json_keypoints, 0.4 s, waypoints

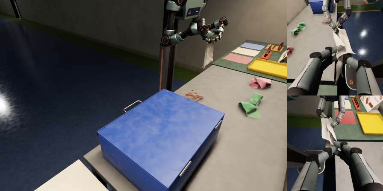R 349 -74 1081, 6 77 -64, 99 2 11, 0, tips 0 -5 145, 12 5 148, -12 2 146. L 347 31 1068, 8 -83 -56, -99 -2 -11, 0, tips 0 15 142, 12 3 144, -12 5 144. Base. Camera 920 -1547 1458, -57 63 -54, 74 67 0
{"right": {"points": [342.5, -165.7, 1158.2, 339.3, -73.9, 1080.3, 359.2, -73.6, 1082.5], "thumb": [0.0, -5.3, 145.2], "index": [11.5, 4.8, 148.3], "middle": [-11.5, 2.5, 146.3]}, "left": {"points": [337.2, 130.7, 1134.8, 336.8, 31.2, 1067.0, 356.7, 31.6, 1069.1], "thumb": [0.0, 15.1, 142.3], "index": [11.5, 3.3, 143.8], "middle": [-11.5, 4.5, 143.9]}, "base": [0.0, 0.0, 0.000]}

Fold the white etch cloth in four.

{"right": {"points": [349.2, -165.2, 1097.4, 346.0, -73.5, 1019.4, 365.8, -73.1, 1021.6], "thumb": [0.0, 9.0, 138.0], "index": [11.5, -11.6, 140.1], "middle": [-11.5, -7.8, 141.2]}, "left": {"points": [344.0, 131.9, 1074.0, 343.6, 32.4, 1006.2, 363.5, 32.9, 1008.3], "thumb": [0.0, -7.0, 130.6], "index": [11.5, 21.9, 132.6], "middle": [-11.5, 21.3, 133.4]}, "base": [0.0, -0.1, 0.000]}
